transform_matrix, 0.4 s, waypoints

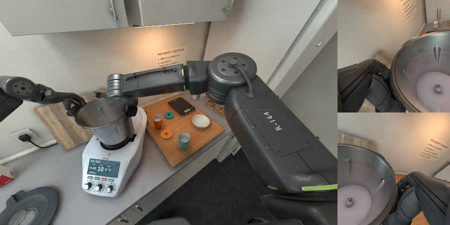R 544 143 356, 0 24 -97, 99 -16 -4, 58, tips 6 3 104, 13 74 105, 3 75 106, -11 74 102, -23 72 92. L 573 350 355, -7 -23 -97, -99 13 4, 59, tips 6 -3 104, 13 -74 105, 2 -75 105, -11 -74 102, -23 -75 92. Base. Head -7 43. Camera 140 -6 706, 72 -9 -69, -12 -99 0
right matrix: 0.163 0.987 0.004 0.544 0.957 -0.159 0.242 0.143 0.240 -0.036 -0.970 0.356; gripper: 0.058; thumb: 0.006 0.003 0.104; index: 0.013 0.074 0.105; middle: 0.003 0.075 0.106; ring: -0.011 0.074 0.102; little: -0.023 0.072 0.092
left matrix: -0.117 -0.991 -0.068 0.573 -0.963 0.130 -0.235 0.350 0.241 0.038 -0.970 0.355; gripper: 0.059; thumb: 0.006 -0.003 0.104; index: 0.013 -0.074 0.105; middle: 0.002 -0.075 0.105; ring: -0.011 -0.074 0.102; little: -0.023 -0.075 0.092
base: 0.000 0.000 0.000
head: -0.121 0.751

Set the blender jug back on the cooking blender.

right matrix: 0.147 0.989 0.002 0.543 0.959 -0.143 0.245 0.147 0.242 -0.034 -0.970 0.351; gripper: 0.044; thumb: 0.015 0.044 0.096; index: 0.017 0.056 0.104; middle: 0.004 0.064 0.104; ring: -0.010 0.068 0.101
left matrix: -0.133 -0.989 -0.069 0.572 -0.961 0.146 -0.236 0.344 0.244 0.035 -0.969 0.352; gripper: 0.044; thumb: 0.015 -0.044 0.095; index: 0.017 -0.054 0.104; middle: 0.004 -0.066 0.104; ring: -0.010 -0.070 0.102; little: -0.023 -0.074 0.093
head: -0.119 0.751
